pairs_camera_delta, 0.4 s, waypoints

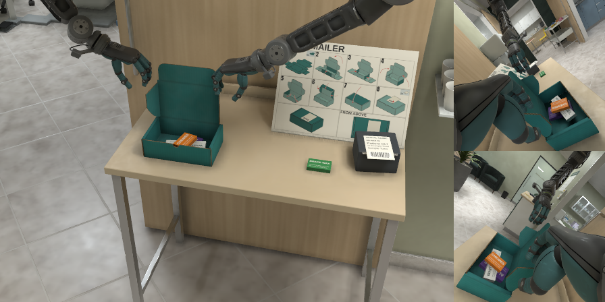R 0 -167 1587, -24 70 67, -91 -40 9, 37, tips 15 21 124, 21 72 125, 4 73 125, -12 73 122. L -272 -205 1646, 29 78 55, -94 14 30, 36, tips 15 -21 124, 21 -72 125, 4 -72 125, -13 -74 121. Base. Camera 1807, -1 -81 -59

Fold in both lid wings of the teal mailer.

R: position x=+10 y=-6 z=+15 rotation rx=-16.2 ry=+10.8 rz=+30.1 grip=+2 thumb thumb_x=+0 thumb_y=-1 thumb_z=+0 index index_x=+0 index_y=+2 index_z=+0 middle middle_x=+0 middle_y=+1 middle_z=+0 ring ring_x=+0 ring_y=+0 ring_z=+0 | L: position x=+0 y=-6 z=+18 rotation rx=-23.1 ry=-16.6 rz=-21.1 grip=+3 thumb thumb_x=+0 thumb_y=+1 thumb_z=+0 index index_x=+0 index_y=-2 index_z=+0 middle middle_x=+0 middle_y=-2 middle_z=+0 ring ring_x=+0 ring_y=-1 ring_z=+0 | base forward=+0 left=+0 turn_left=+0.0
